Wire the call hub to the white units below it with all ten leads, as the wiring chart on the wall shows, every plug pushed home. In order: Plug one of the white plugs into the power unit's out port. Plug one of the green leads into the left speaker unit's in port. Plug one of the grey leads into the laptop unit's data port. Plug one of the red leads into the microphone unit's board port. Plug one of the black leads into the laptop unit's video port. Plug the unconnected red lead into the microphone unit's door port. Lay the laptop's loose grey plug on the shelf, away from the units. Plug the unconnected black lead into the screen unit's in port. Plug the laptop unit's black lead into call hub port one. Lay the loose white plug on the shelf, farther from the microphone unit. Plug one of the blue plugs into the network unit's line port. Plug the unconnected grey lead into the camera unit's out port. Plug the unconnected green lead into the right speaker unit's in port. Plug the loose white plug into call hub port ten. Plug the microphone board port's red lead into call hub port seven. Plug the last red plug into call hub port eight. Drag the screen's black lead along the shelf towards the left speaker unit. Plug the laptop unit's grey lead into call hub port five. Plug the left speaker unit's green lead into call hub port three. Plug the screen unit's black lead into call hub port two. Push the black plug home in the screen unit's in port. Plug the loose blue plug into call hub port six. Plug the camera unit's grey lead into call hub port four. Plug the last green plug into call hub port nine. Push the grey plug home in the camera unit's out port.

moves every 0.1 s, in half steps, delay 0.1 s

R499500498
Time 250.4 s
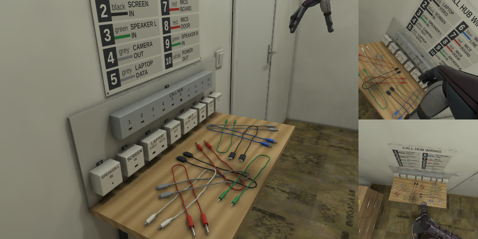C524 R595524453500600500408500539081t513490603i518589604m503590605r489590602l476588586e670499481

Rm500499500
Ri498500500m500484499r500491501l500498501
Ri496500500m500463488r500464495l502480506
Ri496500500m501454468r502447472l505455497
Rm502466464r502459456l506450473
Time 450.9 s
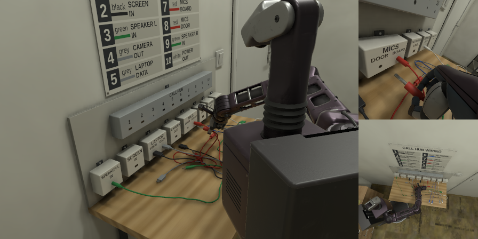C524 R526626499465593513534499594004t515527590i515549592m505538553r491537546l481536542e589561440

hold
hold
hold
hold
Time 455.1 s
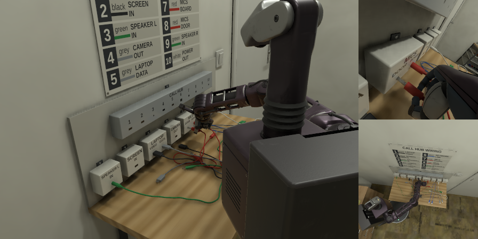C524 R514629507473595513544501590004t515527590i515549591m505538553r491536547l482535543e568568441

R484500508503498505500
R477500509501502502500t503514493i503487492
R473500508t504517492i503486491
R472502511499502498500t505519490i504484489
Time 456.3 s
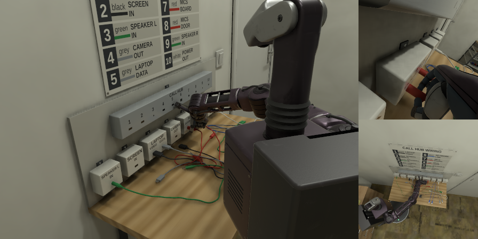C524 R509629511470594514546502589003t511528589i515549591m505538553r491536547l482535543e561573440

R489500501t505517491i504484490
R494500501t501505498i501495498
R497500499t500499500i500501500
R499500498t500496500i500503500
Rt500495500i499505499
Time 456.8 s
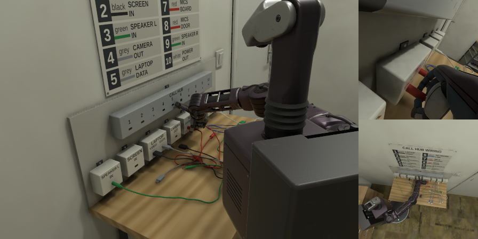C524 R509628511470594514545502589006t510526590i515551591m505538553r491536547l482535543e562572440

R501498497t502493501i499507500m500499504r500498502l500498502
R513492490t503497501m500498506r500498505l500498505
R525482482t503500501i500502501m500499507l500499503
R542472471m500500505
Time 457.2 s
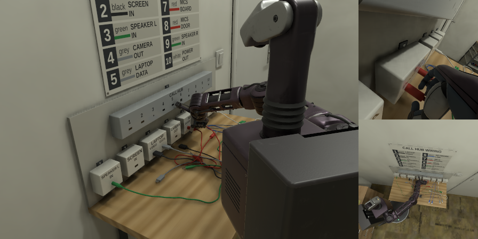C524 R510628510470595513545502589014t513520590i514558591m505536557r491534551l482533546e563571441

R552466464t501501500m500501504r500500502l501500501
R559462461
R556462460r500500502l500500501
R546468467r500500502l500500501
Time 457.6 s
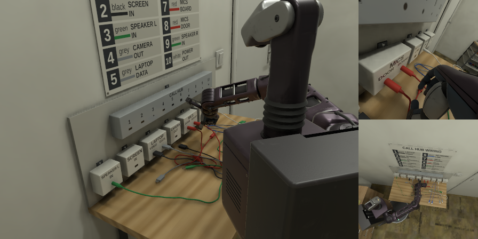C524 R521621503470594514545501589013t514521591i515557592m505537562r491534553l482533547e577563441

R534476475l500500501
R517488485r500500502l500500501
Rr500500501l500500501
Rl501500501
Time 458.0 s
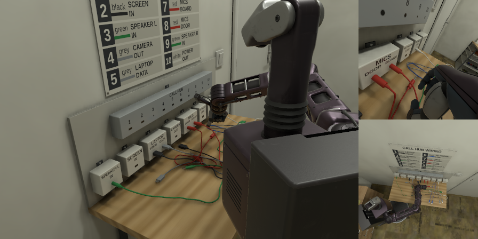C524 R527617499470594514545501589013t514521591i515557592m505537562r491534555l482533549e587558440

Rl501500501
hold
B498499503
B492495513
B483488528
